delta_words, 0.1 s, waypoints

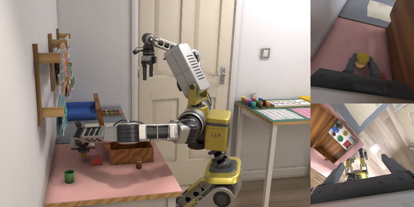R -35 339 1902, 0 100 0, 27 0 96, 110. L -347 661 1591, -13 64 75, 99 0 17, 33. Base. Camera 716, 0 25 97, 100 -2 0

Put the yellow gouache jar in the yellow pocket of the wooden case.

R right 0 L right 20 up 10 near 70 cw 2 close 5 B500500500
